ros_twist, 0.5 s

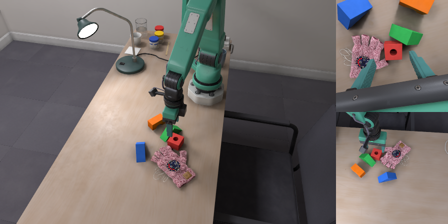R 305 172 109, 0 0 -100, -77 -64 0, 70. Camera 701 746 885, -38 -59 -71, -84 54 1

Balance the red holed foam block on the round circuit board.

twist: {linear: {x: -0.009, y: 0.009, z: -0.031}, angular: {x: 0.00, y: 0.00, z: -0.21}}
gripper: {position: 0.070}
